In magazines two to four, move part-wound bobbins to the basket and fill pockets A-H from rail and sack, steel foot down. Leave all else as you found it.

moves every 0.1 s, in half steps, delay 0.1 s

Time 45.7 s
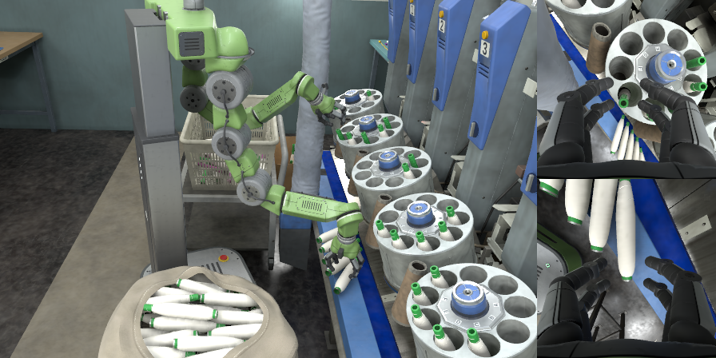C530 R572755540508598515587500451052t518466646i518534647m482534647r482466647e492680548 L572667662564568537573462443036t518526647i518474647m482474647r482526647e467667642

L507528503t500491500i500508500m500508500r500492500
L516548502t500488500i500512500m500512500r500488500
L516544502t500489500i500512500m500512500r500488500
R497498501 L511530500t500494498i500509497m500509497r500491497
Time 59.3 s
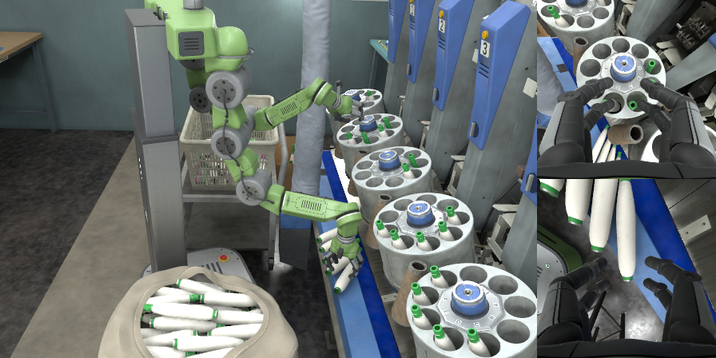C530 R572755540509598515587500450052t518466646i518534647m482534647r482466647e492680548 L588656640564555554576464446037t518526647i518473647m482474647r482526647e483657628

L514514497
L500500500
hold
hold
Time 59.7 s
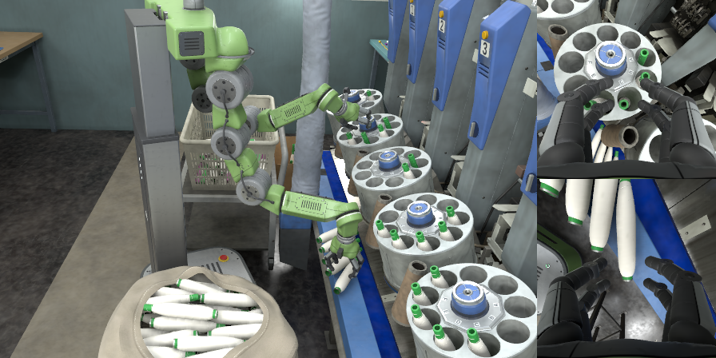C530 R571754540509598515587500450052t518466646i518534647m482534647r482466647e492680548 L591659639567555550573463443037t518526647i518473647m482474647r482526647e483658629

hold
hold
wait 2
L507526503t500494500i500506500m500506500r500495500
L517552505499500502500t500489500i500512500m500511500r500489500
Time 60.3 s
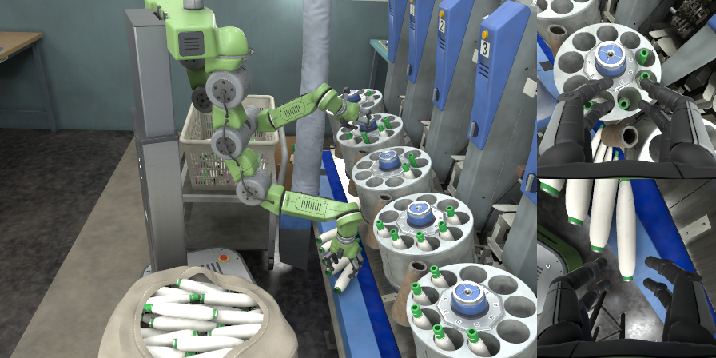C530 R571754540509598515587500450052t518466646i518534647m482534647r482466647e492680548 L592662639567555550573463443035t518525647i518474647m482475647r482525647e483659629

L517548505t500487500i500513500m500513500r500488500
L512530503t500497499i500505499m500505499r500495499
L504514502t500490496i500516494m500516494r500485494
L499504502t500484492i500524488m500525488r500475488
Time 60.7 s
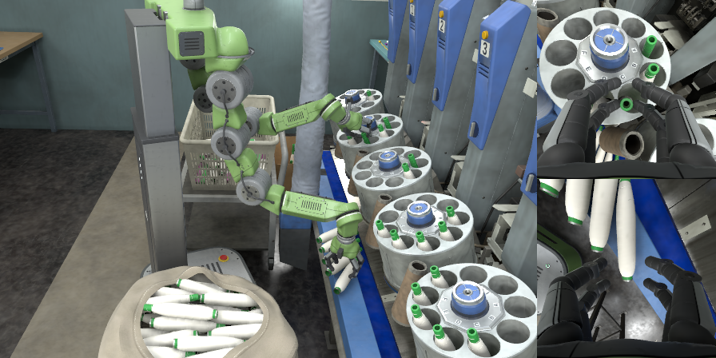C530 R572755540509598515587500450052t518466646i518534647m482534647r482466647e492680548 L596669640567555550573463443012t518515646i518487646m482485646r482516646e484660630

Lt500480490i500528485m500530484r500470484
Lt500486493m500530484r500469484
L496492500499500502500t500493497i500510495m500522490r500477490
L488458502498502506500t500501500i500499500m500512495r500487495
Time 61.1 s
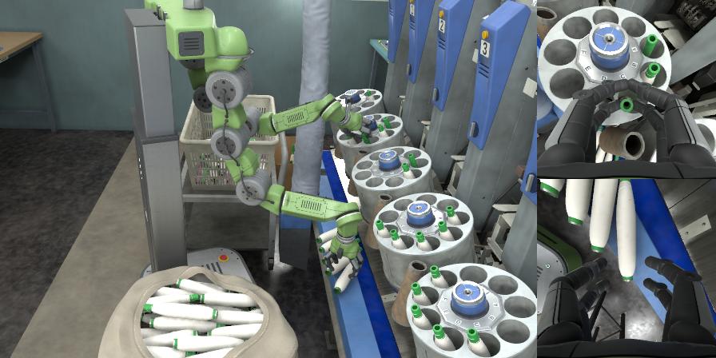C530 R572755540509598515587500450052t518466646i518534647m482534647r482466647e492680548 L596669640566556550574463443000t518507643i518496642m482486646r482515646e484659630

L481416503498502510500t500507502i500491503m500503499r500496499
L481396503497500514500i500491503
L485394505496500516500t500501501i500498501m500509497r500491497
L487396505497500512500t500490496i500513494m500521491r500479491
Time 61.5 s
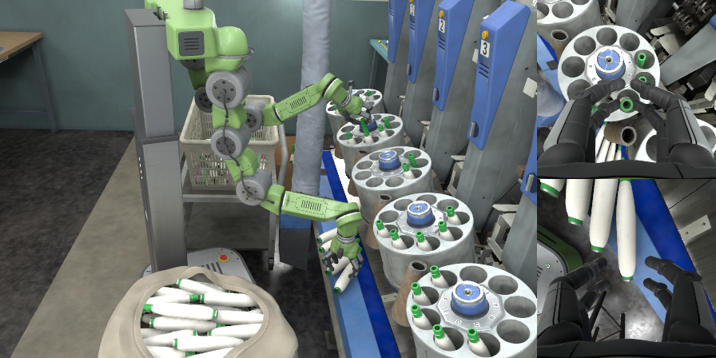C530 R571754540509598515587500450052t518466646i518534647m482534647r482466647e492680548 L592649640561563548576469443008t518513645i518489644m482485646r482516646e490649629

L483398504499500508500t500482491i500525486m500531483r500469483
L473402502m500531483r500469483
L465402501499500502500t500491495i500514492m500527486r500473486
L463402500t500498499i500504499m500517493r500482493e512448492
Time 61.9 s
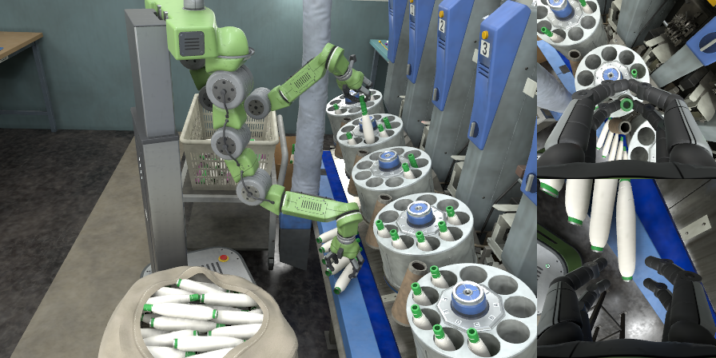C530 R572755540509598515587500450052t518466646i518534647m482534647r482466647e492680548 L587628641559566547577472443000t518507642i518496641m482486646r482515646e494637627

L459408500t500505502i500494503m500507498r500492498e509454493
L435432499492500499500t500508503i500490504m500503499r500496499
L411464500486500497500t500506502m500504499
L401500505486500497500t500496498i500505497m500515493r500484493
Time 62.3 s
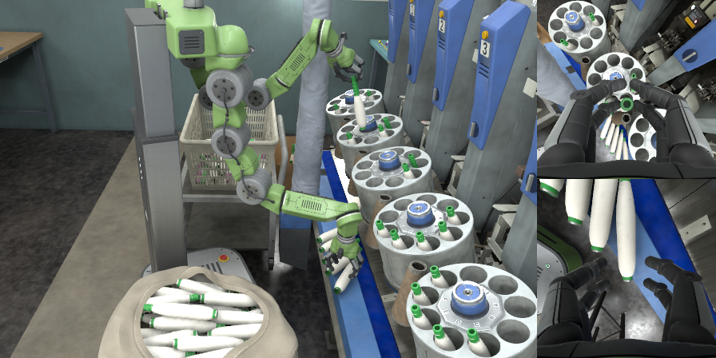C530 R572755540509598516587500450052t518466646i518534647m482534647r482466647e492679548 L574613640560567543576468444009t518514645i518489645m482485646r482516647e490632627

L399528508486498498500t500485493i500520490m500527487r500473487
L408550514489494500500t500481491i500525486m500531483r500469483
L417566522493490501500t500487494i500518490
L424574531494488504500t500494497i500509495m500523489r500477489
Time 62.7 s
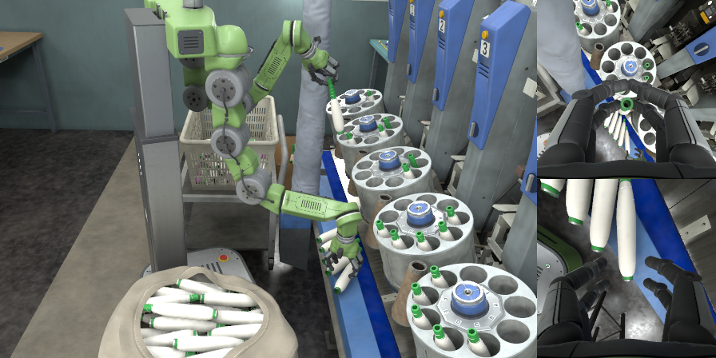C530 R571754540509598516587500450052t518466646i518534647m482534647r482466647e492679548 L554623643560569539577462449000t518507642i518496641m482486646r482515646e474642632

L429574540498486506500t500502500i500499500m500513495r500487495
L434576544500484506500t500508503i500490504m500503499r500496499
L435578547499482508500i500490504m500504499r500496499
L436574549499482508500t500502501i500497502m500509497r500491497
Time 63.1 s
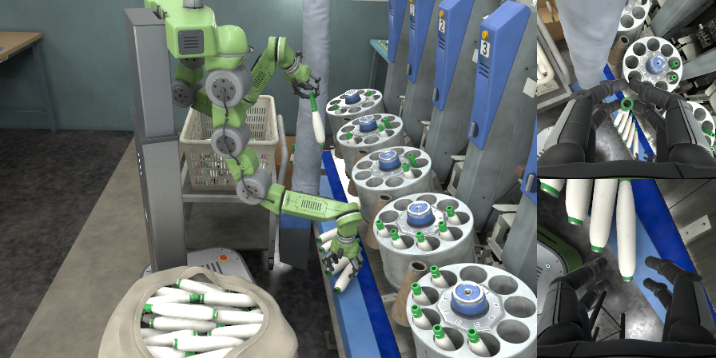C530 R571755540509598516587500450052t518466646i518534647m482534647r482466647e492679548 L540639652554572544583464458008t518513645i518490644m482485646r482516647e460654637

L437574554501480509500t500490495i500514493m500522490r500478490
L438572557500476511500t500481490i500526485m500532483r500468482
L437570558500474511500t500484492i500522487m500531483r500469483
L440566562501470509500t500491496i500513493m500527486r500473486
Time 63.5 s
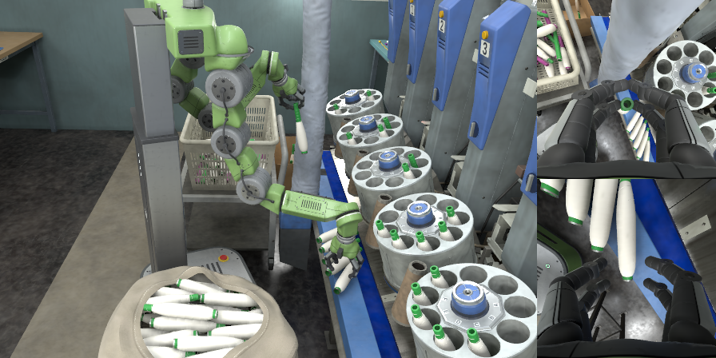C530 R571755540509598515587500450052t518466646i518534647m482534647r482466647e492679548 L526654664541575551591469472000t518507642i518497641m482486646r482515646e447661642

L443562565501466509500t500498499i500503499m500518492r500482492
L451558571498464506500t500505502i500494503m500508497r500492497
L461550575497464501500t500508503i500490504m500504499r500496499
L470540578495464496500m500504499
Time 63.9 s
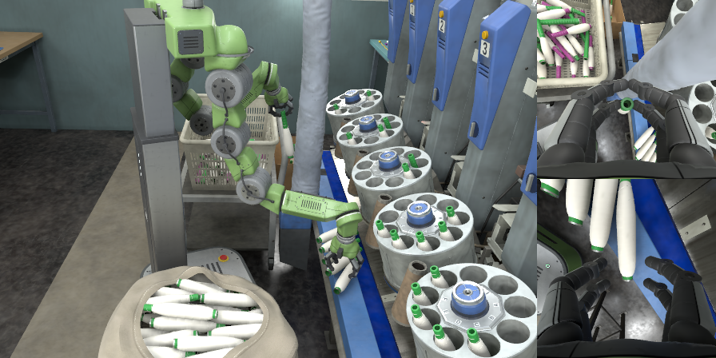C530 R571754540509598515587500450052t518466646i518534647m482534647r482466647e492679548 L515667680524577559596472497003t518511644i518492643m482485646r482516646e440666644

L476534585494464493500t500496498i500505498m500515494r500484494
L478528590491466490500t500485493i500520490m500527487r500473487
L475526591490468487500t500481491i500525486m500531483r500468483
L466530592490470487500t500487494i500518490
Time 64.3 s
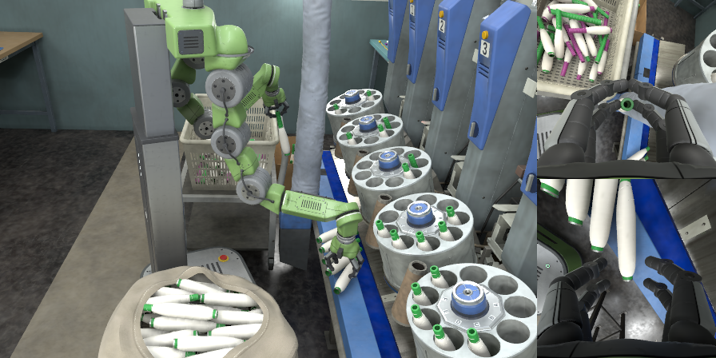C530 R572755540509598515587500450052t518466646i518534647m482534647r482466647e492679548 L510674700514580558591467524000t518507642i518496641m482486646r482515646e442670646

L457534588491472490500t500494498i500508496m500522490r500477489
L443542574490474494500t500502501i500499501m500513495r500487495
L435552558487476499500t500508503i500490504m500503499r500496499
L439566538488482502500
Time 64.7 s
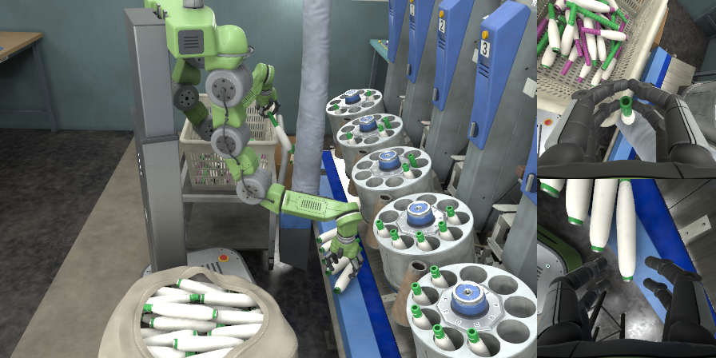C530 R571754540509598515587500450052t518466646i518534647m482534647r482466647e492679548 L499684716506585553582466545000t518510644i518494643m482485646r482516646e441674647

L451572519492490503500t500502501i500497501m500509497r500491497
L472554506494496504500t500490495i500513493m500520491r500477490
Lt500481490i500526485m500527484r500472484
L498500499t500483492i500523487m500522487r500477487
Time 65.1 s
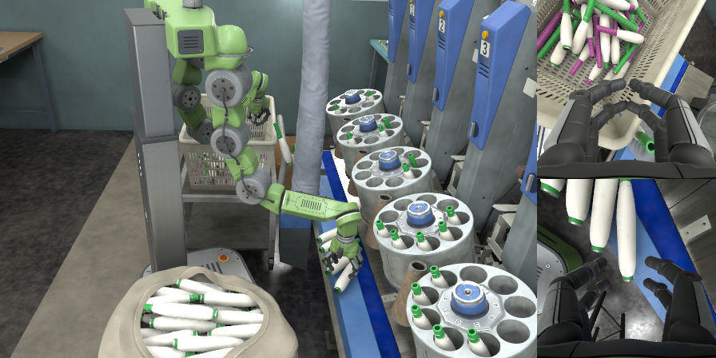C530 R571754540509598515587500450052t518466646i518534647m482534647r482466647e492679548 L492694719503587549581469551000t518507642i518496641m482495642r482506642e438676645

Lt500506504i500490506m500492504r500507504
Lt500508504i500491505m500496503r500504503
Lt500507502i500493503
Lt500505501i500495502m500496501r500504501
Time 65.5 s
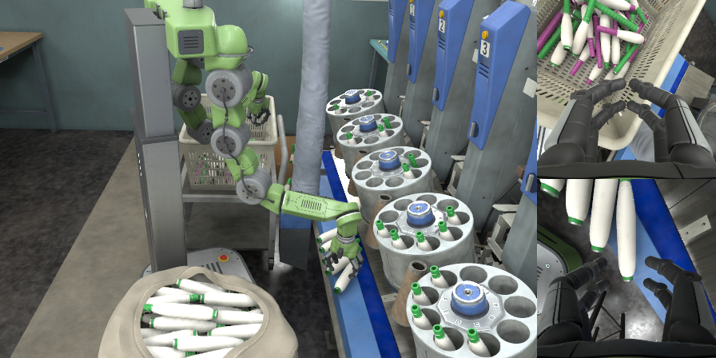C530 R571754540509598515587500450052t518466646i518534647m482534647r482466647e492679548 L492694719502587549581469550008t518513645i518489645m482491645r482509645e438676645

Lt500495498i500507497m500506497r500494497
Lt500487495i500517492m500516492r500484492
Lt500481491i500526486m500526486r500474486
Lt500486494i500519490m500520489r500479489
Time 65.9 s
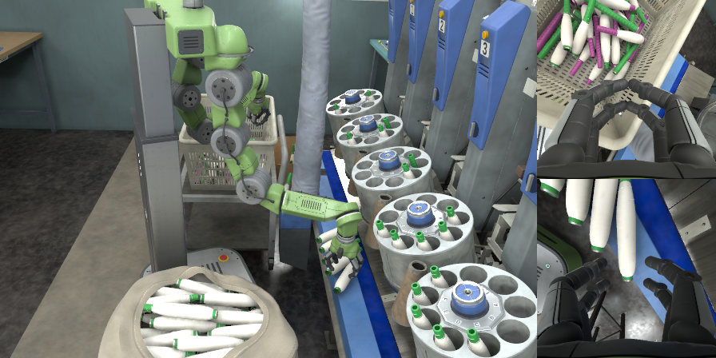C530 R571754540509598515587500450052t518466646i518534647m482534647r482466647e492679548 L492694719502587549581469550000t518508643i518497642m482495643r482506643e438676645

Lt500494497i500509496m500511494r500488494
L505502519495502502500t500513503i500482505m500484503r500515503
L518506557486506507500t500519503i500477504m500478503r500521503
L518508583481512509500t500518503i500478504m500479503r500521503
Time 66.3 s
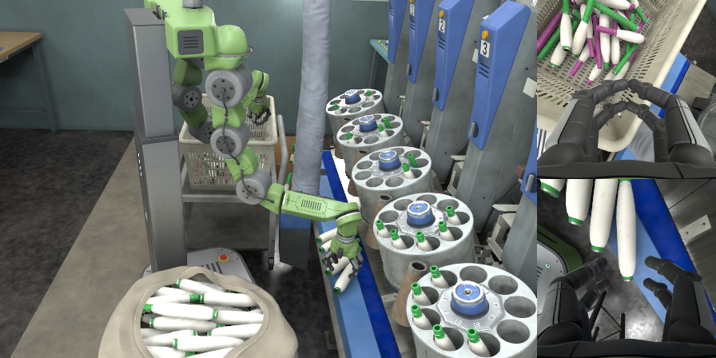C530 R571754540509598515587500450052t518466646i518534647m482534647r482466647e492679548 L494695724501589545583474550015t518517645i518486645m482486645r482514645e443675650

L506506585477518508500t500510501m500488502r500513502
L490502576475520507500r500505501
L477496566478522506500t500500501i500499500r500501500
L471496559479524504500t500499500
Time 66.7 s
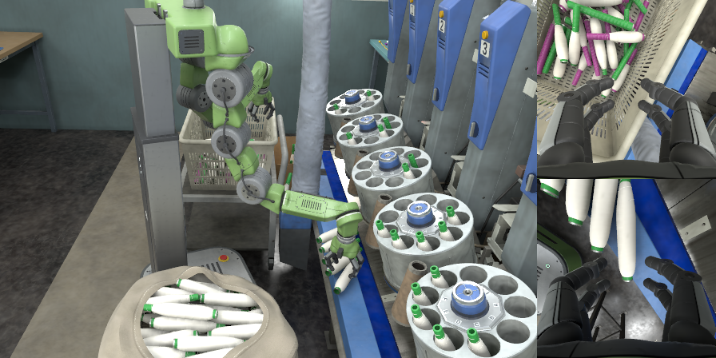C530 R572754540509598515587500450052t518466646i518534647m482534647r482466647e492679548 L493696741500596528591488541037t518527647i518474646m482474647r482526647e452669667

L468498556480524502500m500501500
L465496555480524502500r500499500
L462496551480524502500t500499500i500501500
L460494549480524502500
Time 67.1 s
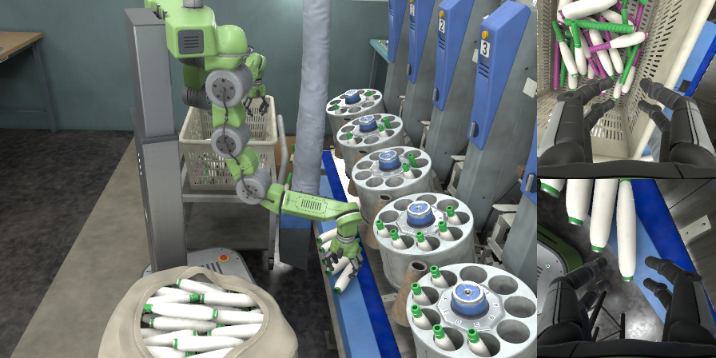C530 R571754540509598515587500450052t518466646i518534647m482534647r482466647e492679548 L486696753502599511597496525036t518526646i518474646m482474647r482526647e454661681

L459492546480524501500
L458492543480524501500
L457492541480526501500
L466492529485520500500
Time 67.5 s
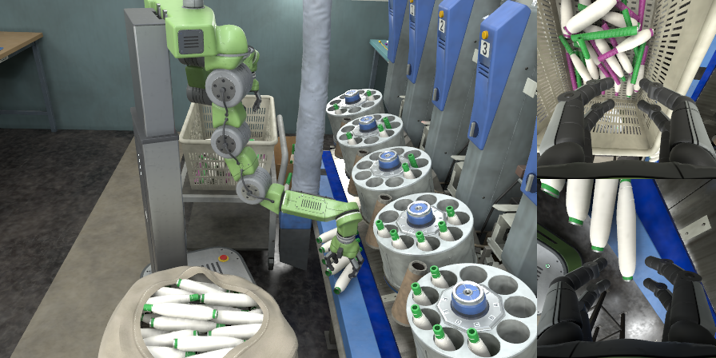C530 R571754540509598515587500450052t518466646i518534647m482534647r482466647e492679548 L477695762501600494600499506034t518525647i518475646m482474647r482525647e453650695

L485494511
hold
hold
hold
